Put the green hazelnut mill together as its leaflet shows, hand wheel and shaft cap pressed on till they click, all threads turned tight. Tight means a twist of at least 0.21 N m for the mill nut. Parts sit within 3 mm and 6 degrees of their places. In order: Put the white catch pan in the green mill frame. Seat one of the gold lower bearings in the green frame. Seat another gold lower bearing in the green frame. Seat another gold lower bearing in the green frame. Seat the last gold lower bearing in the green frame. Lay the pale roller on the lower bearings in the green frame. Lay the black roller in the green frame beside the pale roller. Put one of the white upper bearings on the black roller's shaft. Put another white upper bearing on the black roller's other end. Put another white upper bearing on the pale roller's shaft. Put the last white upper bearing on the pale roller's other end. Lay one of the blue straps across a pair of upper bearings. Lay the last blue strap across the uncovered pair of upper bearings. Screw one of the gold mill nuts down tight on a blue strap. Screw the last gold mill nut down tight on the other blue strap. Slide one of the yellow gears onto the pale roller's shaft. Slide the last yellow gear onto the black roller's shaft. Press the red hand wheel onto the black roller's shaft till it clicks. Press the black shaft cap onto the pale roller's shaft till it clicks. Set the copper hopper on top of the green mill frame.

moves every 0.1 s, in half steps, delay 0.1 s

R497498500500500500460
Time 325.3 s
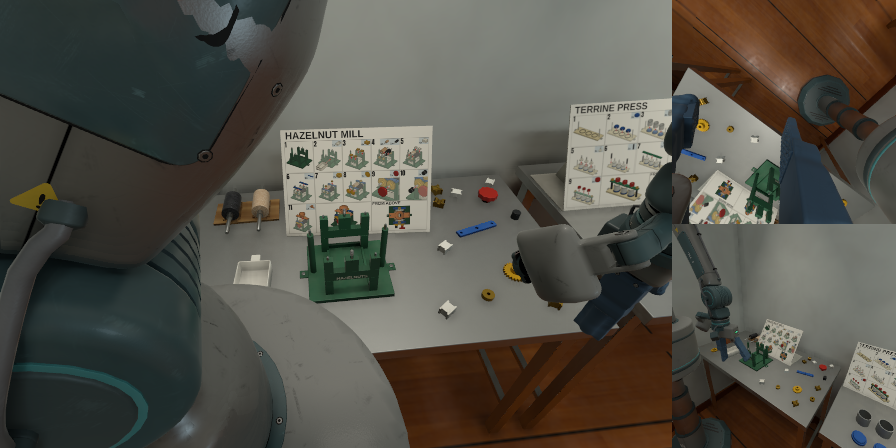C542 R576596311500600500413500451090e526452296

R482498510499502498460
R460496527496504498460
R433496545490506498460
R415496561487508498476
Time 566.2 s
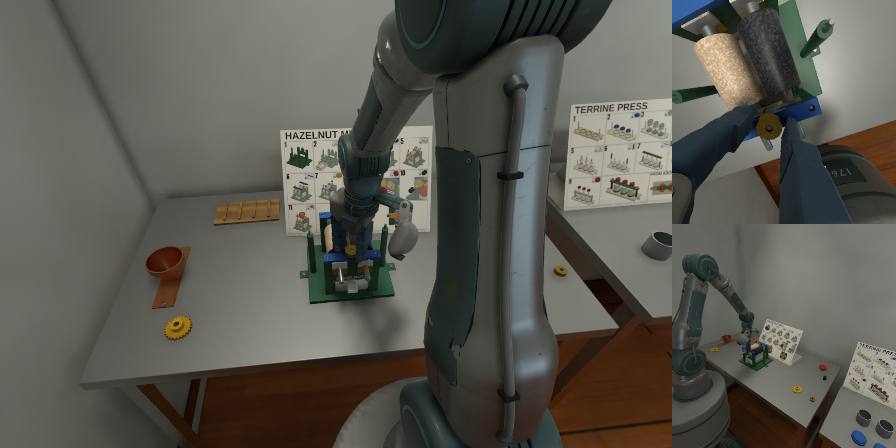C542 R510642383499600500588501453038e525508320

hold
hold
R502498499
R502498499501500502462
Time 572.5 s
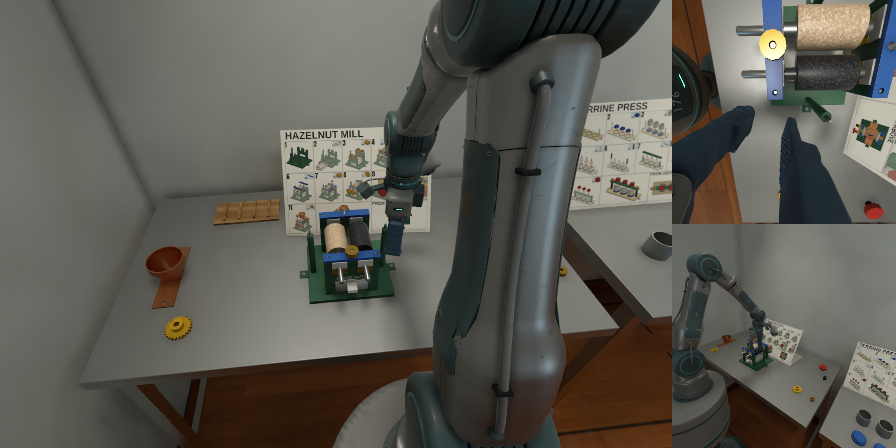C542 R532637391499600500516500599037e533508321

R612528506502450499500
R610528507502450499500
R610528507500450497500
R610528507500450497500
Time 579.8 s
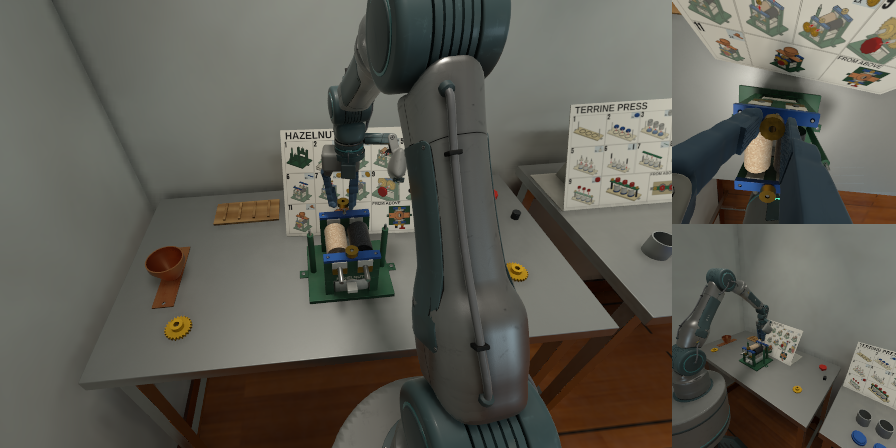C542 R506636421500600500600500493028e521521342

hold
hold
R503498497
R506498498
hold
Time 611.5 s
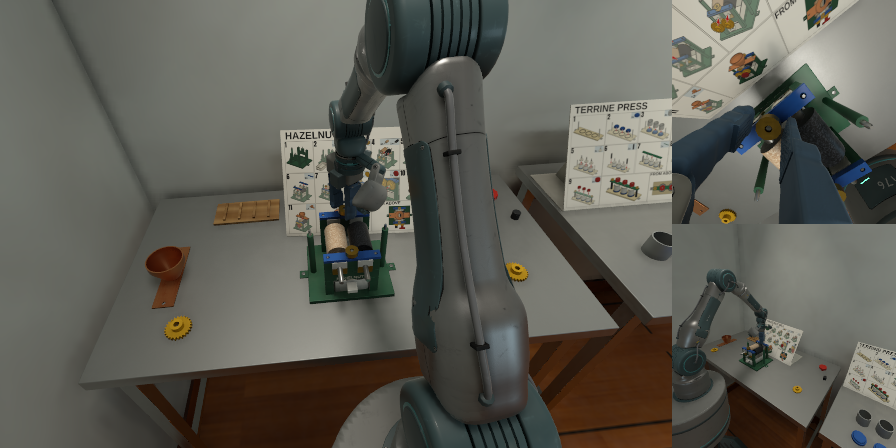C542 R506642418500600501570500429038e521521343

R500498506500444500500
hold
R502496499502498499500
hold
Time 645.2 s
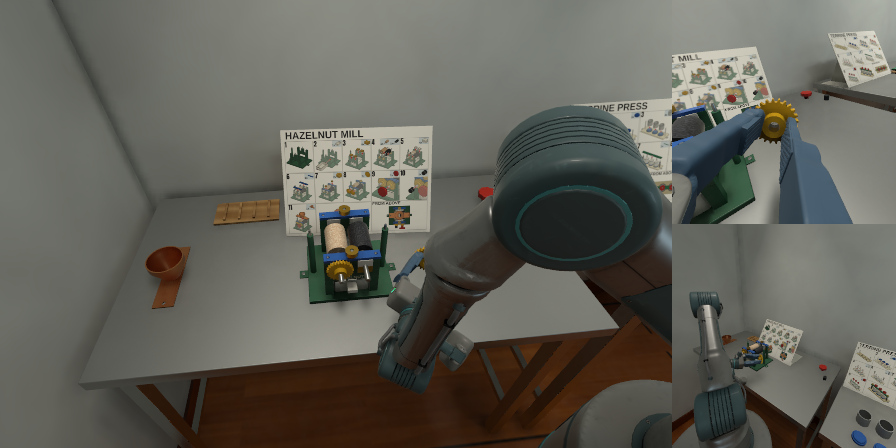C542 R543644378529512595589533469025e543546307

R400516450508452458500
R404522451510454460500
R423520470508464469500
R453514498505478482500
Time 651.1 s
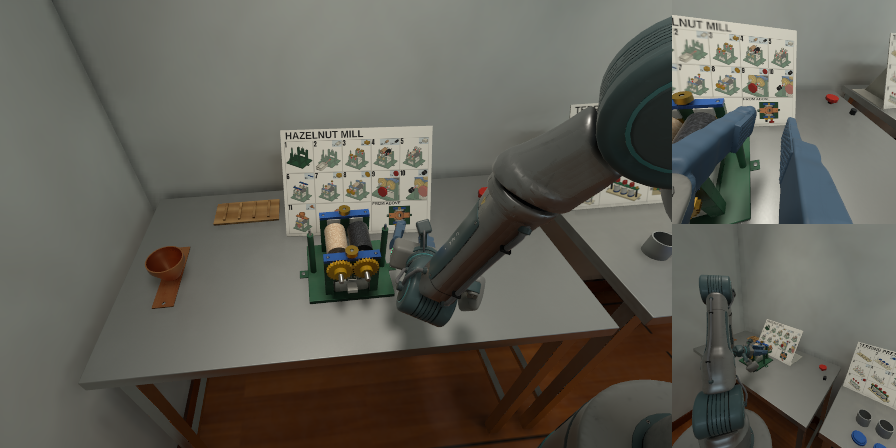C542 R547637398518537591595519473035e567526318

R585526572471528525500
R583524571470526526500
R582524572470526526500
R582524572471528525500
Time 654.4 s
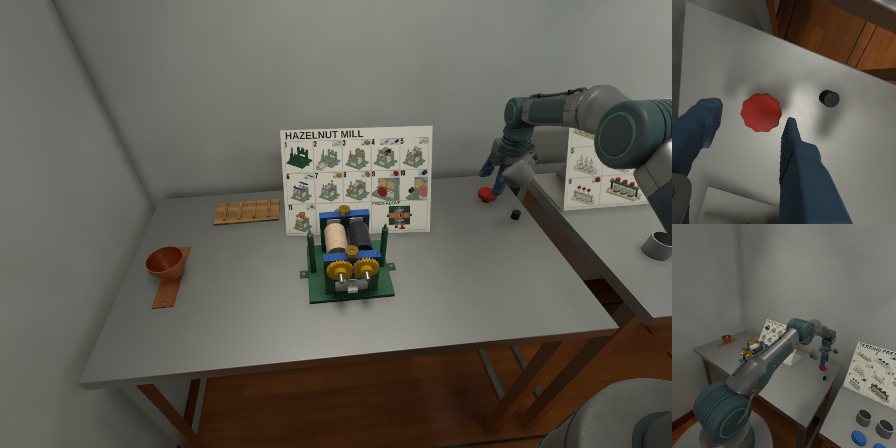C542 R619664467500600500514500401073e621567377

R500500497
R500518500500502500500
R500542503500506503500
R497552503
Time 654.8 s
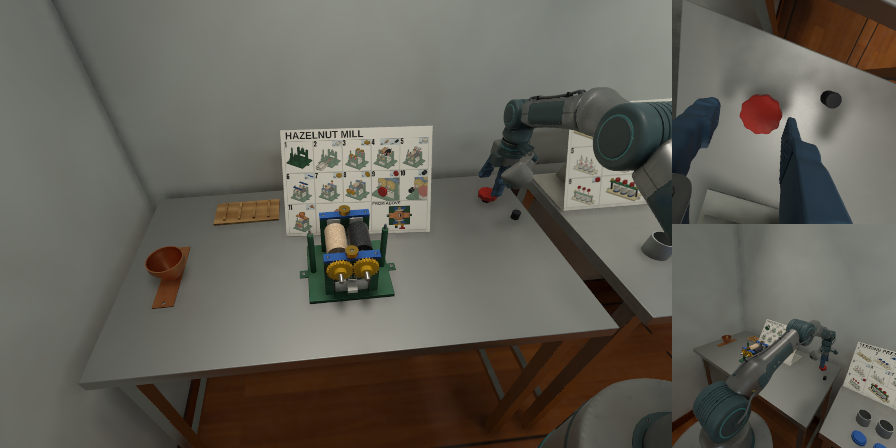C542 R619667468500600500513500401073e621569378

R498546501
R499524498
R500508497
hold
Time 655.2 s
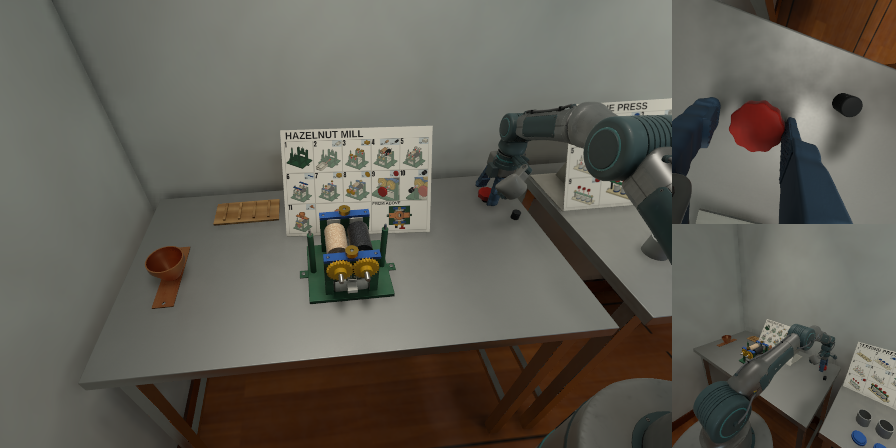C542 R619675469499600500512500401073e621575380

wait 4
R500496497
hold
hold
R500496497500500500460
R500496497500500500460
R499498496500500500460
R499498496500500500460
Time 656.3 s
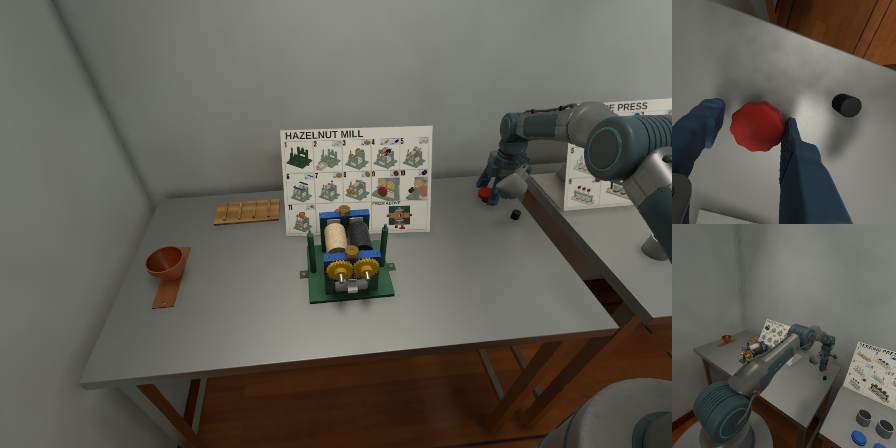C542 R619675469499600500512500401060e621575380

R499496498500500500490
R499496498500500500490
R495490491503498497490
R486474481508496493500
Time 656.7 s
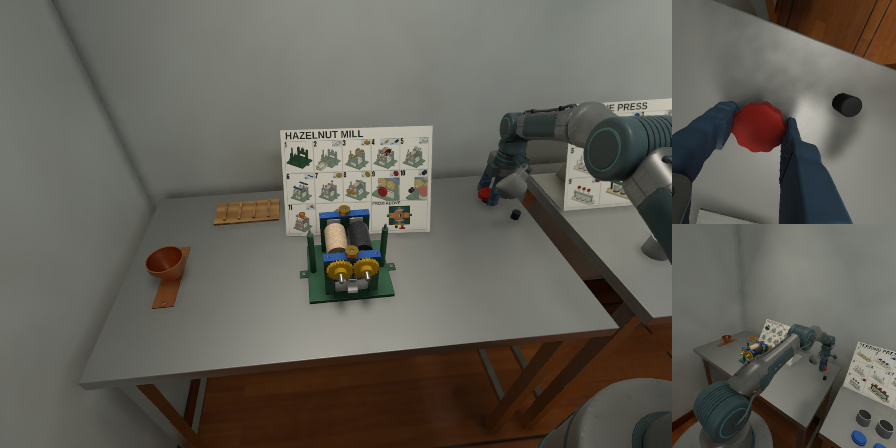C542 R619675469499600500512500401056e621575380

R468460464514490488500
R448460444520482483500
R437468428526476478500
R430470420527474476500
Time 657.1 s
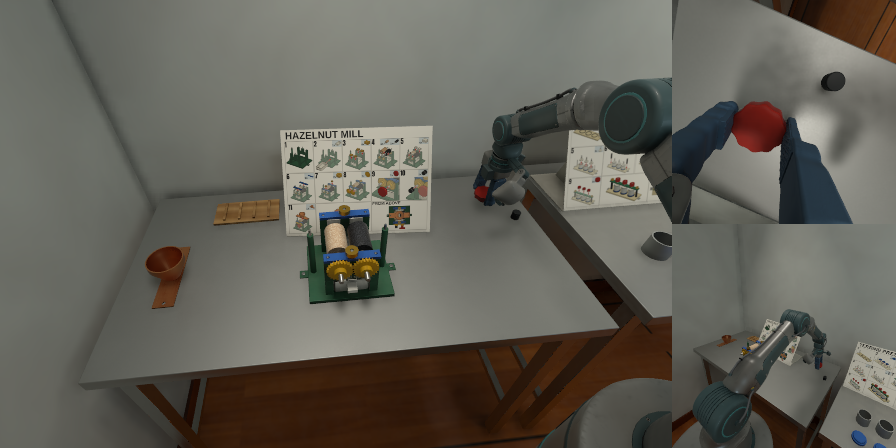C542 R612668460508599512522510403056e616558373

R430470418527474476500
R429470419529474475500
R430470420529474475500
R431468422527474476500
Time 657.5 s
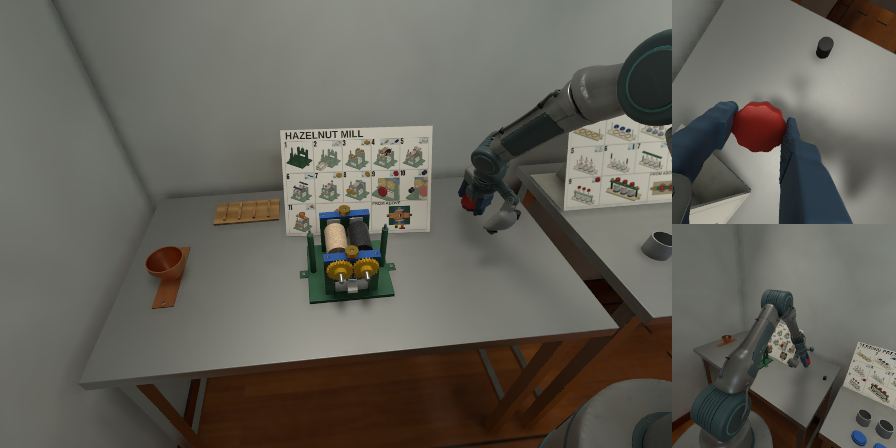C542 R597662443520591536543525413056e604538357

R433468423527474476500
R430468423529474475500
R427468423529474475500
R425466424530474476500
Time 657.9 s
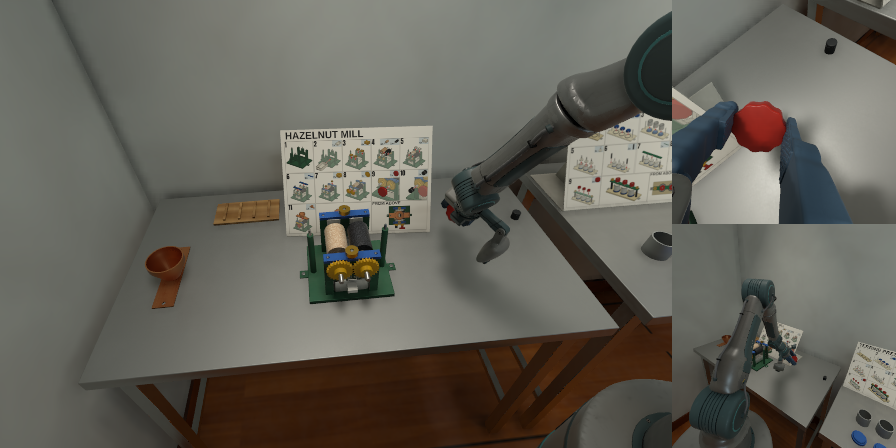C542 R582656427525578557563532429056e592528344

R426466422530474476500
R426464422530472476500
R426466422530472476500
R426466422530474476500
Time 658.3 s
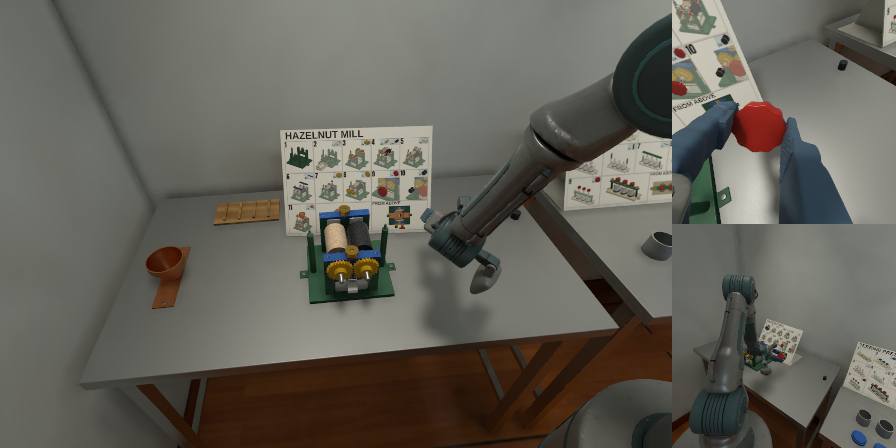C542 R566650410524559577581532451056e580526332

R426468419530474476500
R425468417529474475500
R425472417530474474500
R423480416531474475500
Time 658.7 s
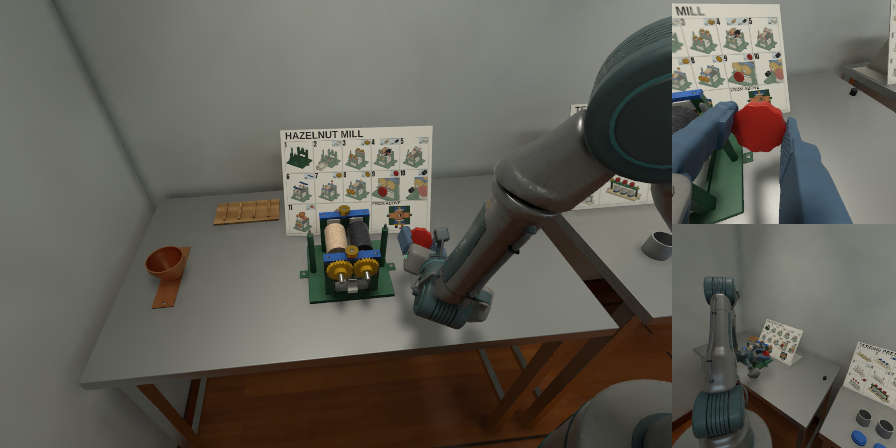C542 R550643393516538591593525474056e566528320

R422488417530474476500
R423504419530474476500
R428518422528474478500
R432532426527476479500
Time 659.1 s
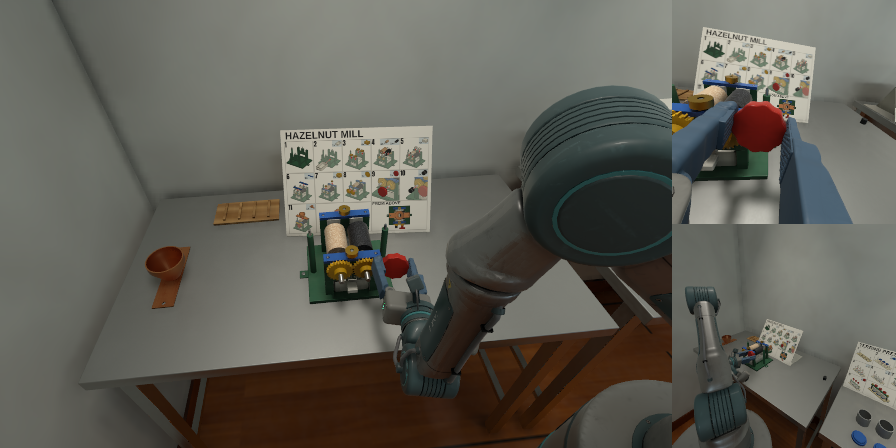C542 R533643376502515599599512496056e550538308

R441536442524480482500
R462528478515486487500
R483516507506492495500
R496504514
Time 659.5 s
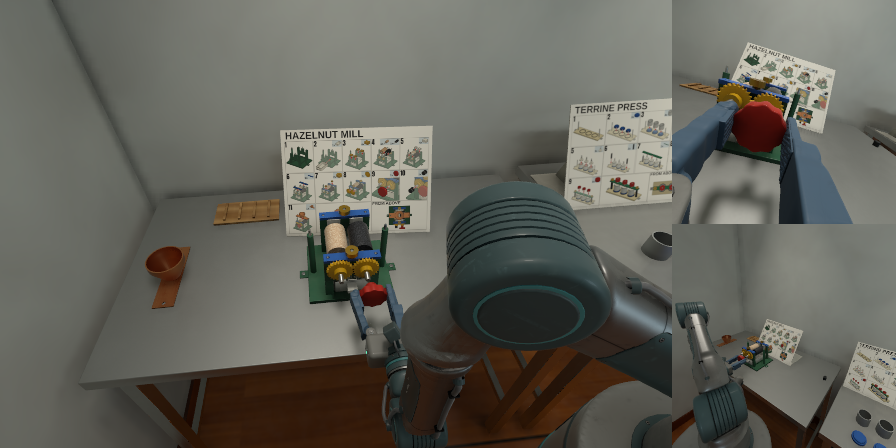C542 R522650368490501599600500510056e536555301

hold
R502496499500500500500
hold
hold
hold
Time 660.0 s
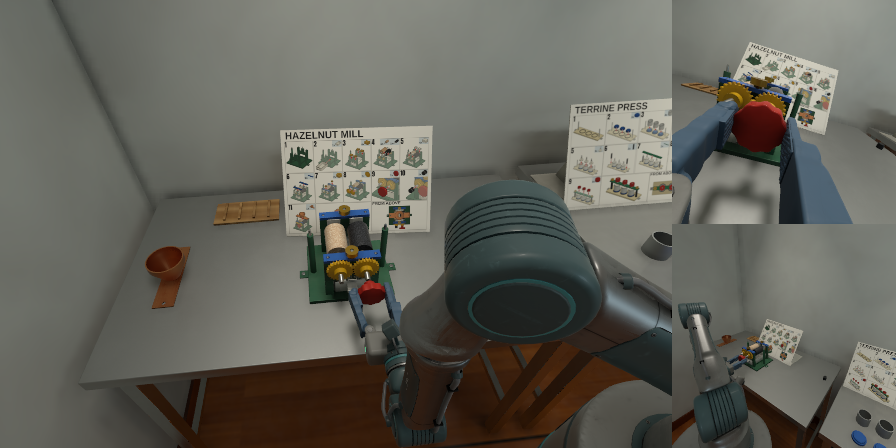C542 R522650369490501599599500510056e536555302

R504498499
hold
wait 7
R499498508494500500500
R498498515489500499500
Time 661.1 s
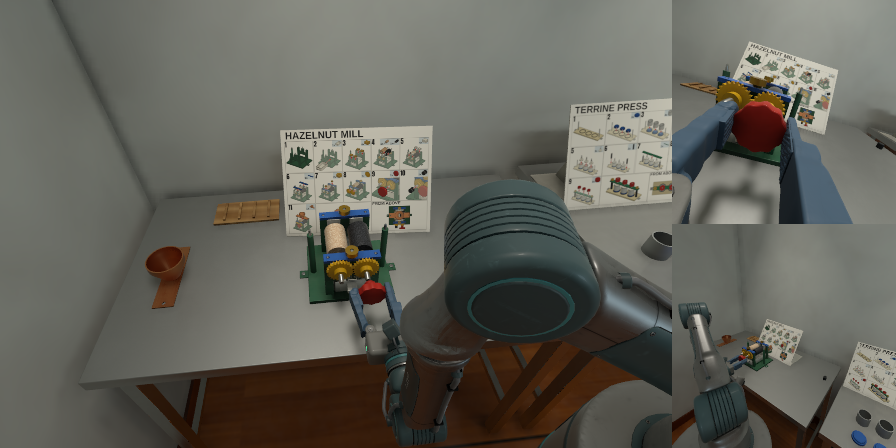C542 R522650369490501599599500510056e536555302

R499496514489500499500
R502496509
R501498507
R501498510
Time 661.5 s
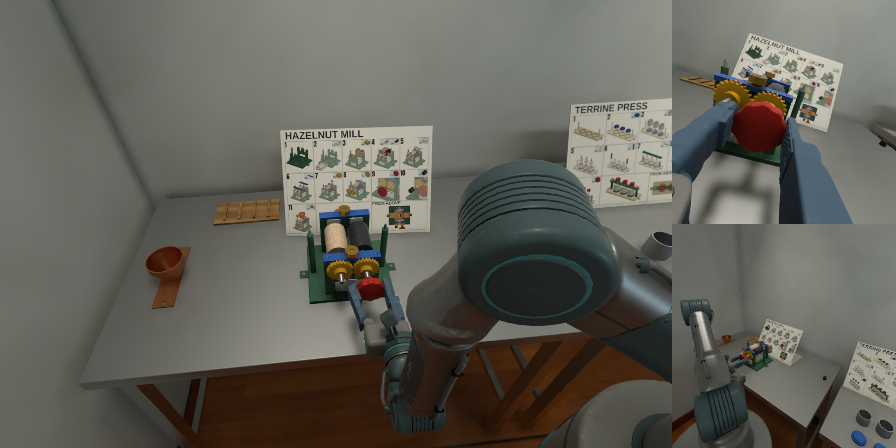C542 R522650372489508599599500511056e539551304

R502498509
hold
hold
hold
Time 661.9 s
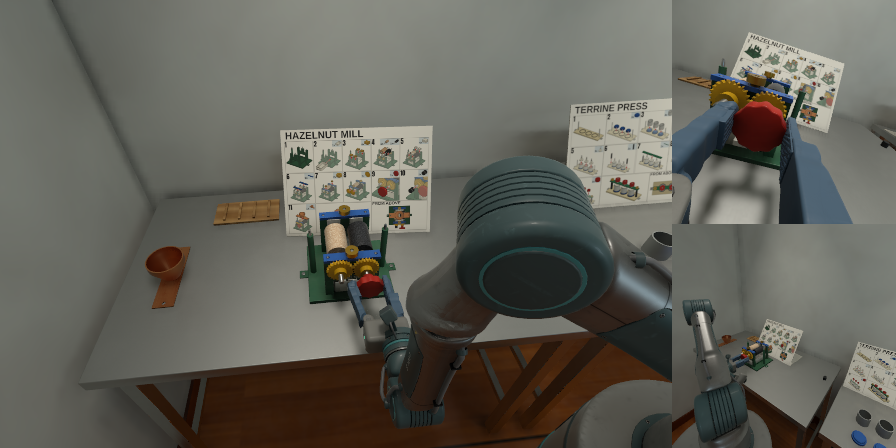C542 R522650373490508599599500510056e539551305

hold
R501498507
R500498516
R499498520
R500496518
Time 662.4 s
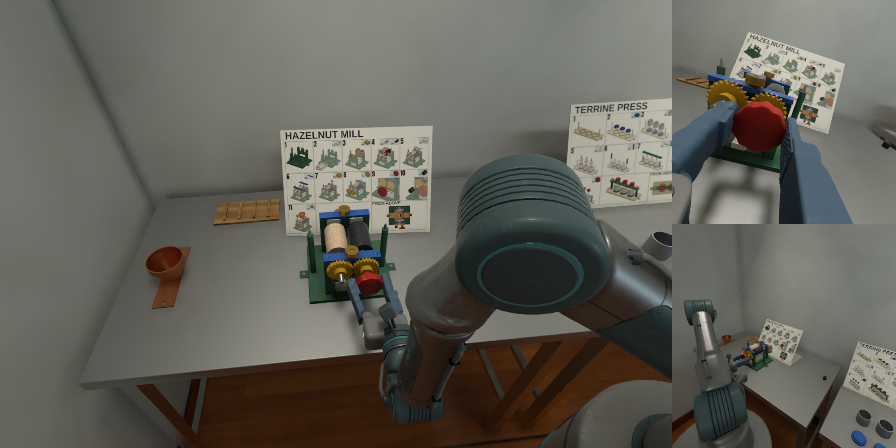C542 R521650375490508599599500510056e539552307

R500498518
R500498521
hold
hold
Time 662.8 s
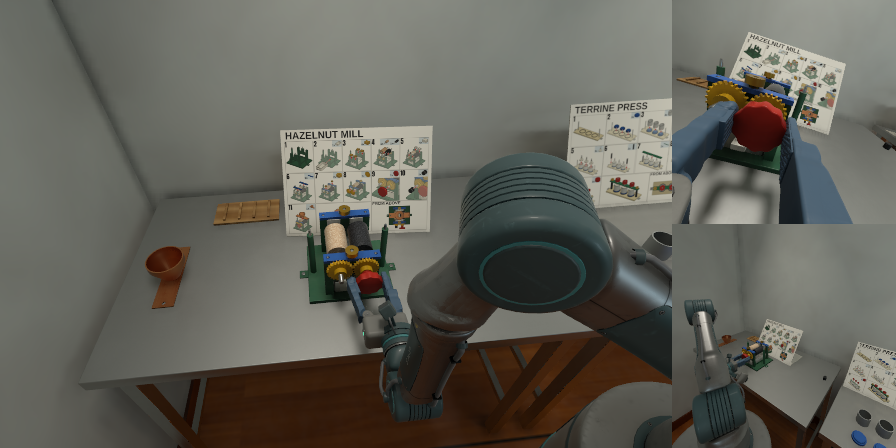C542 R521650376489508599599500511056e540552308

R501498510
R501498502
R502498496
R503498495
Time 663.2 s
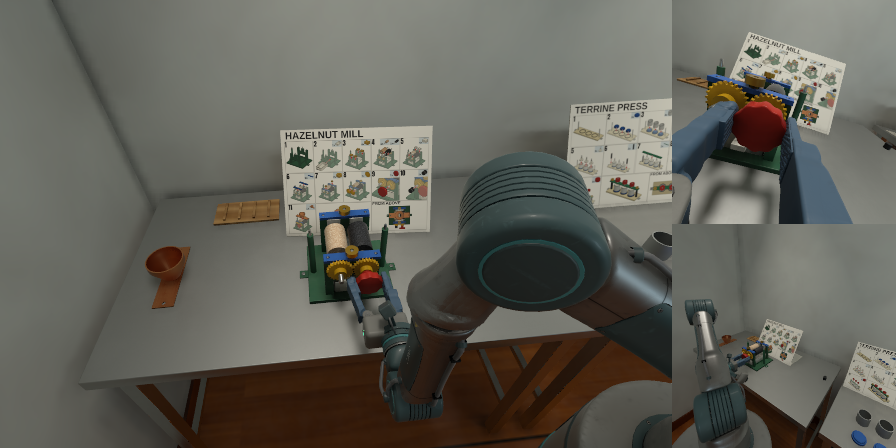C542 R521650376489508599599500511056e540551307

R505498493
hold
hold
R503498495502500499510
hold
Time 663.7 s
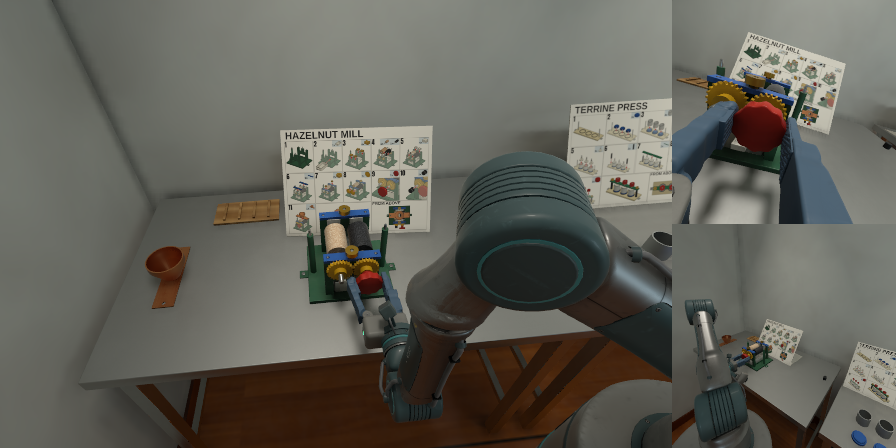C542 R521650375489508599599500511058e539551307

hold
hold
R503498497
R506498498
hold
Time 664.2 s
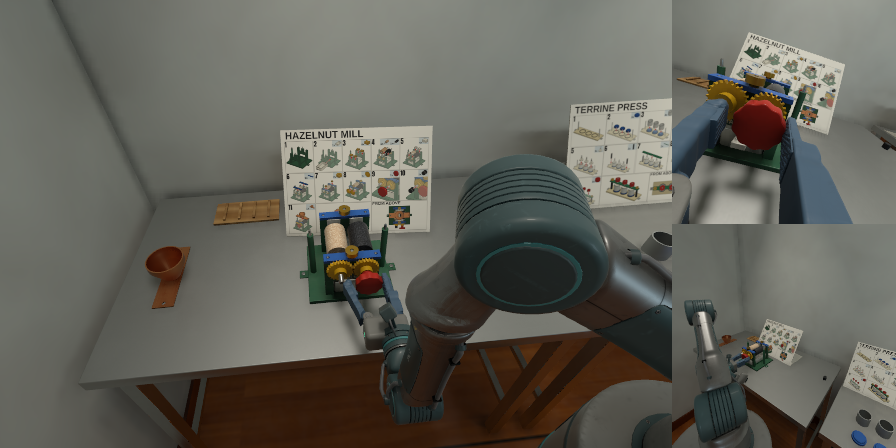C542 R522650375489507599599499511066e539552307

R504496499
hold
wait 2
R505496472
R508490448
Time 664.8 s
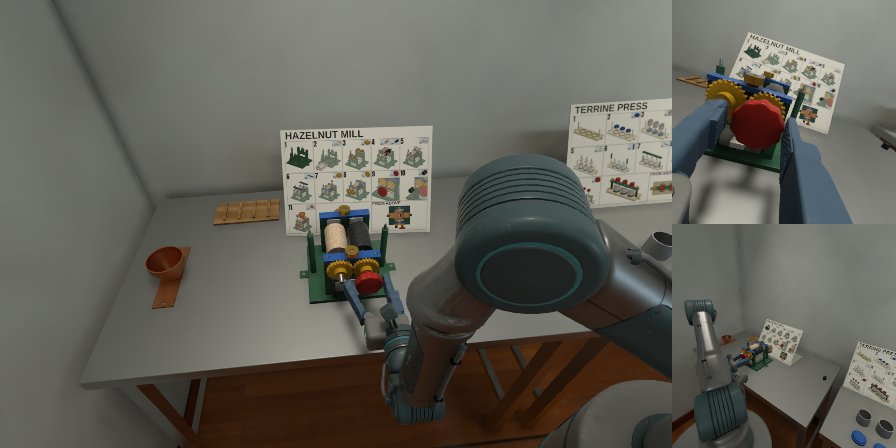C542 R522650375489507599599499511066e539552307

R513460454501504504500
R522432489499512508500
R545430533499526520500
R567444558500540530500
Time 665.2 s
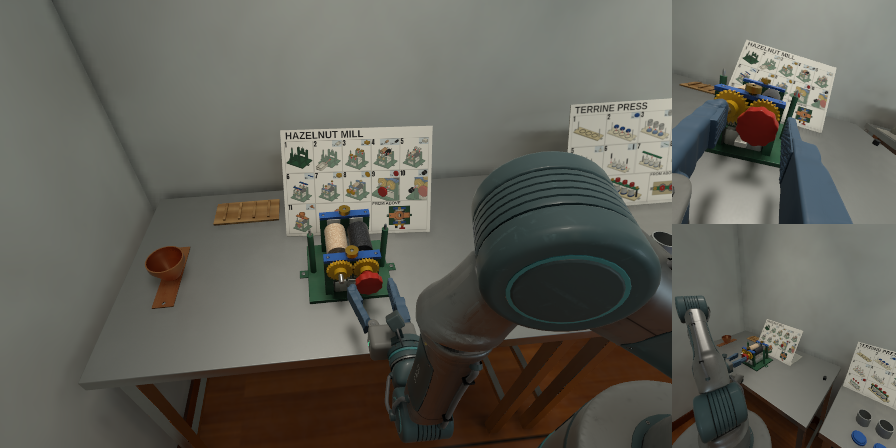C542 R525641369494507600600504505066e544542301

R578458570499550535500
R581464568500552537500
R583472561502552538500
R584480554505552539500
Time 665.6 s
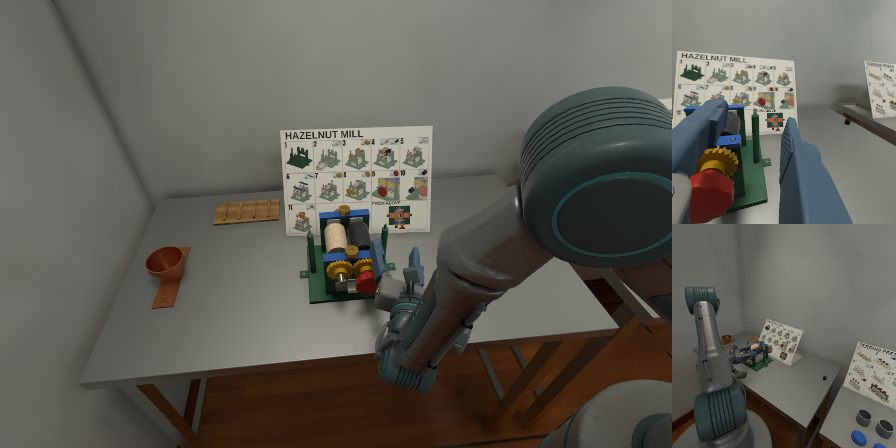C542 R541633384527511596591528471066e553536311

R583488549507552539500
R583494546507552539500
R583496539510552539500
R581496535512554538500
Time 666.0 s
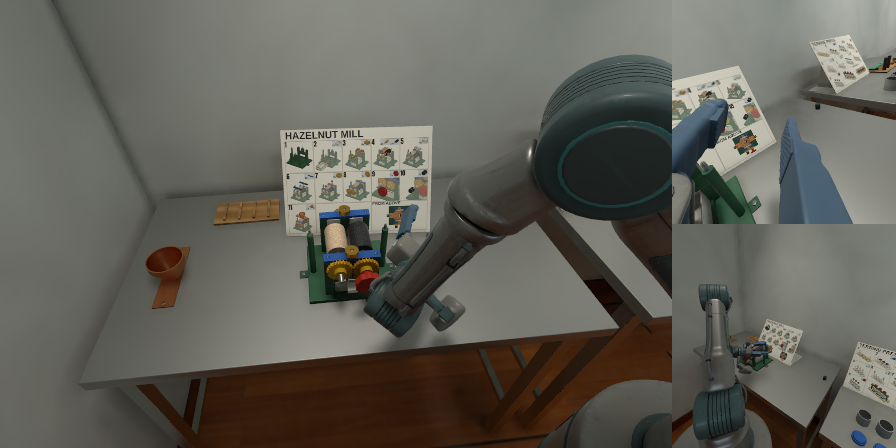C542 R556632393553518583568550446066e557535319

R579498532513554539500
R576498529514556541500
R573498526517556538500
R569498524519558537500
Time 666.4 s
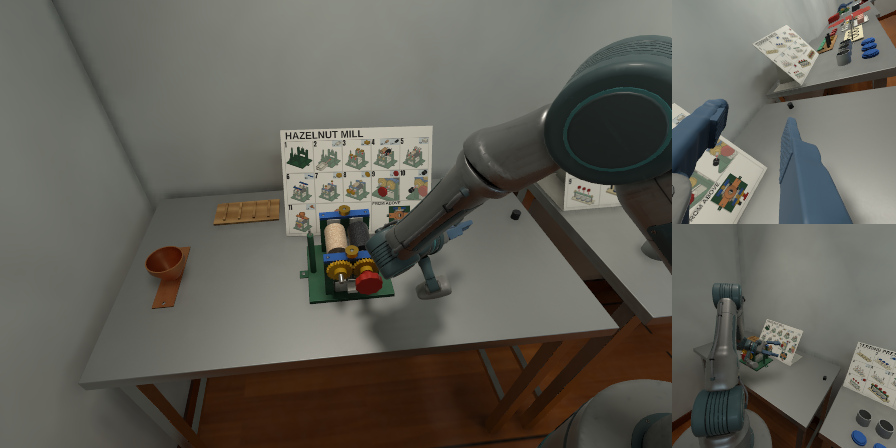C542 R572632401575530559525569432066e565534328

R565498523520558538500
R562500522523560538500
R559506525525562537500
R556514528526562536500
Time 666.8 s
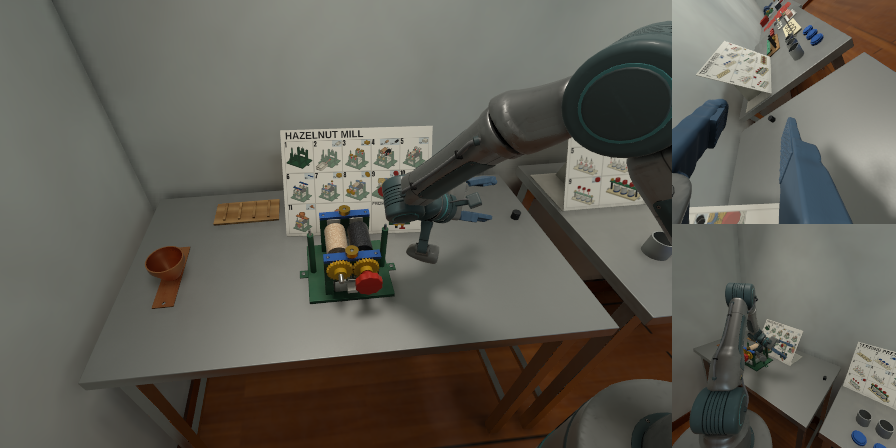C542 R587632407583549526470579446066e577534340

R552522529528564534500
R549528531528566534500
R547532538530566535500
R547534544532568533500
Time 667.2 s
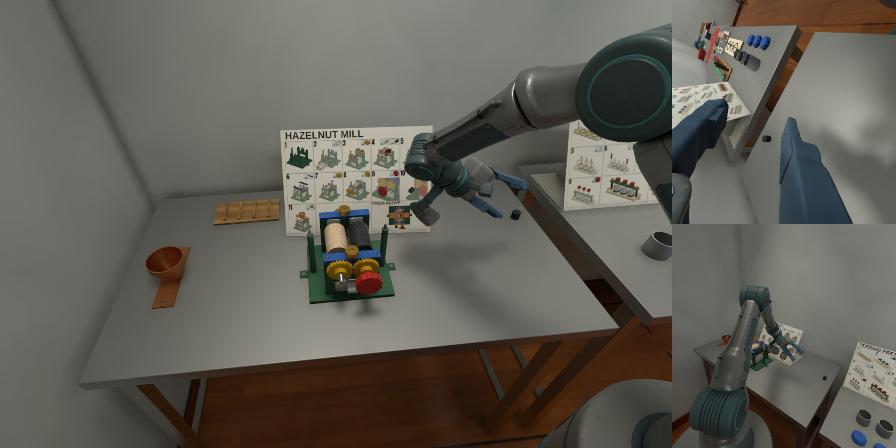C542 R596637413576565501437575480066e585536348

R545534548531568532500
R545536554531568532500
R546536558532568530500
R550538563531568529500
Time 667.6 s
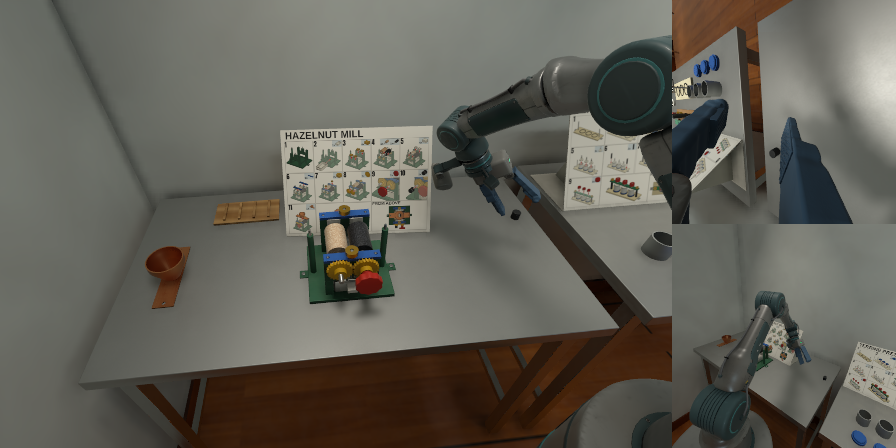C542 R605644424555582484424557531066e597540357

R552540569531568529500
R556542573529568527500
R562540573531566526500
R565538574530564525500
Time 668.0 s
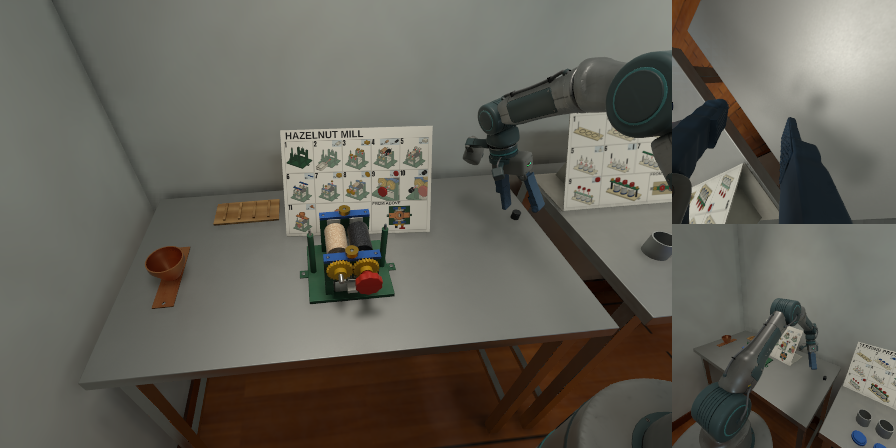C542 R618654440524596483447527580066e614549368

R565534571528560523500
R564534566527556522500
R548530548520540517500
R529526530512524511500
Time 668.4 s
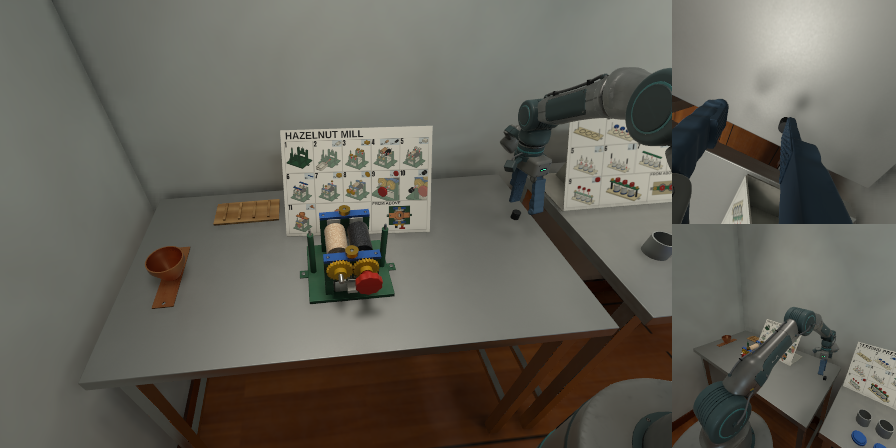C542 R629661454505600494479506598066e625555371

R511516512505510503500
hold
hold
hold
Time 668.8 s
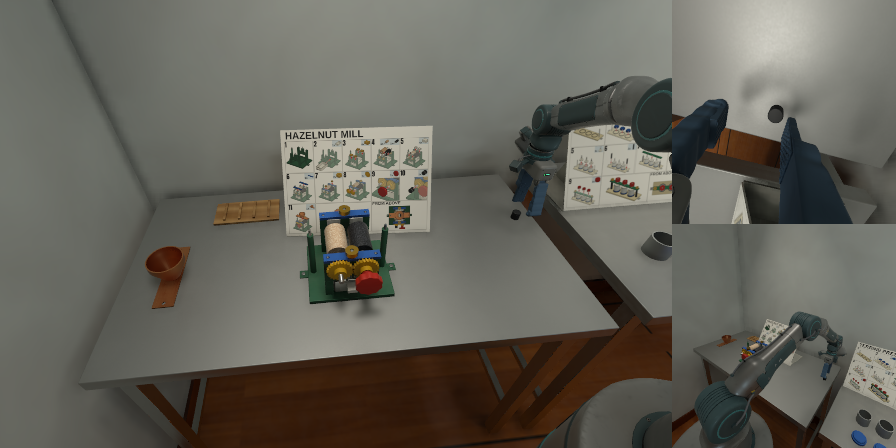C542 R634665458499600499491501600066e629558373

hold
hold
R495498497
hold
hold
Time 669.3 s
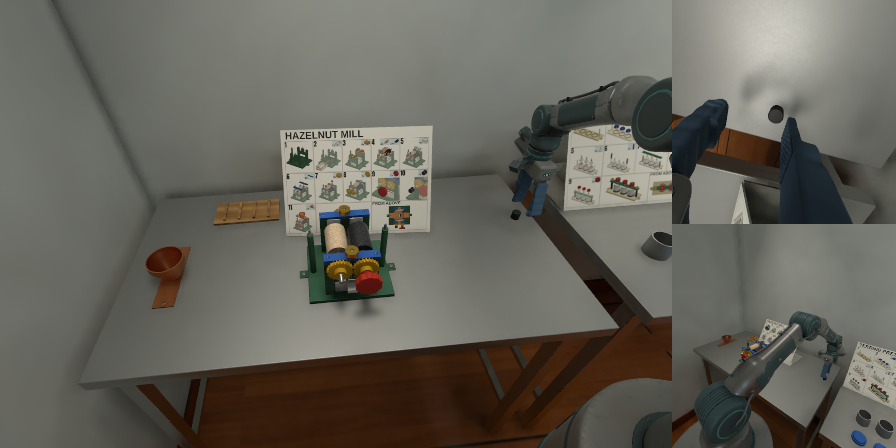C542 R633665458500600500490500600066e628558373

R497496497
hold
hold
hold
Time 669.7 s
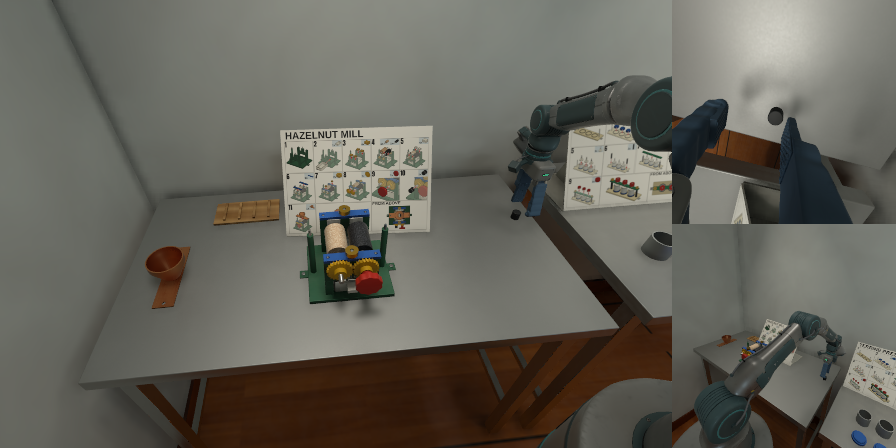C542 R633665458500600499490500600066e628557373

hold
hold
hold
hold
R500498497500500500474
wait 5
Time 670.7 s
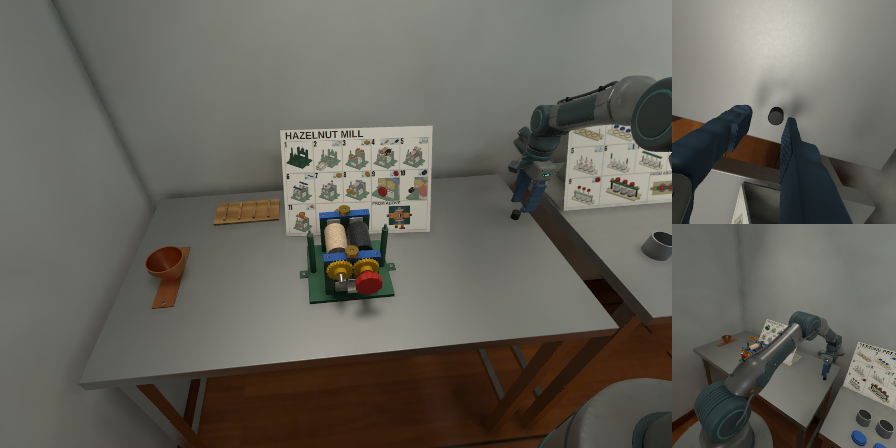C542 R633665458500600499490501600040e628558373

R499506498
R503528500503500500500
R503548500
R503554497
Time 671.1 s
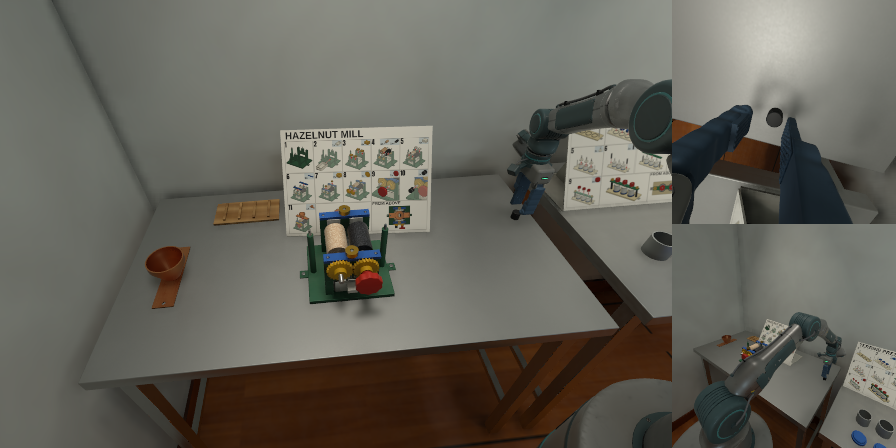C542 R633671458500600500490500600040e629560374

R502540496
R500520494
R499502493
hold
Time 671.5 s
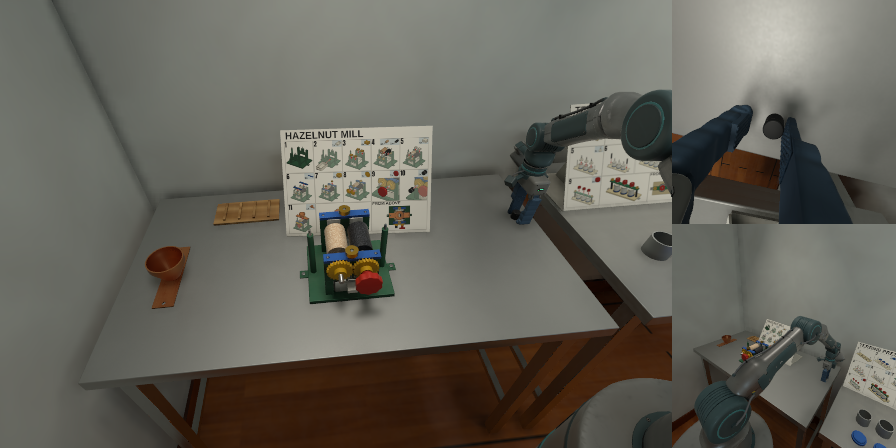C542 R634677457500600500490500600040e629563375

hold
hold
R499496498500500500460
hold
hold
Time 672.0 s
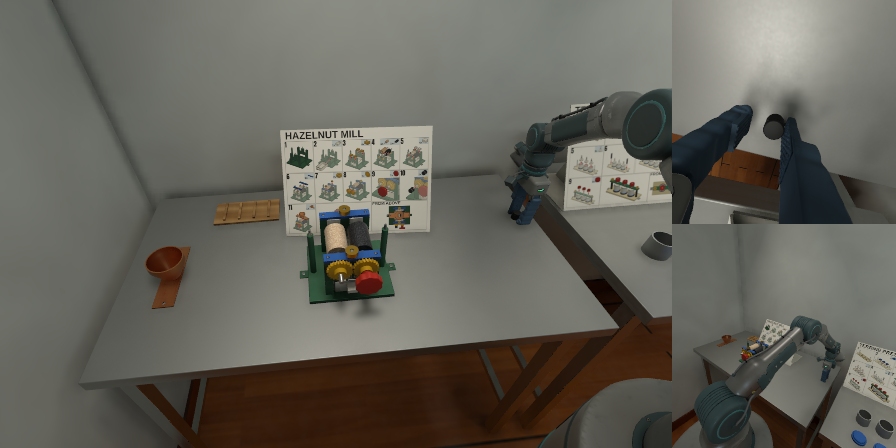C542 R634677457500600500490500600039e629563375

hold
hold
hold
R500486497
R499458496
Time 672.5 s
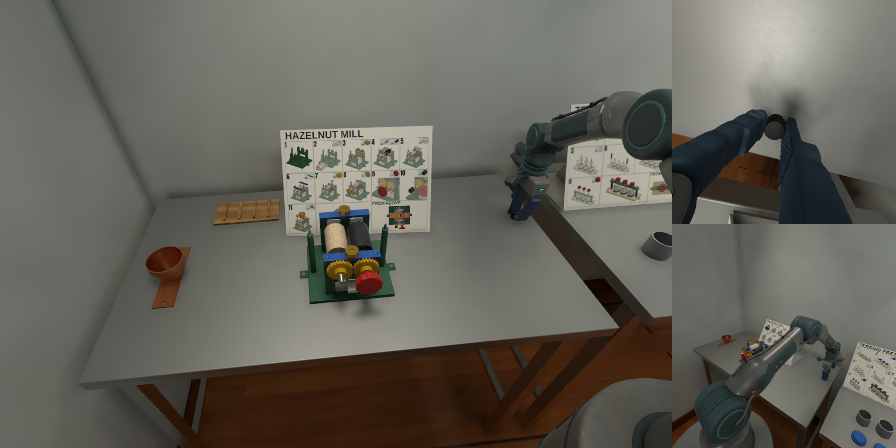C542 R634676457500600500490500600022e629562375

R493430492499494498500
R481410485495482497500
R466408474491468492500
R453414462487454488500
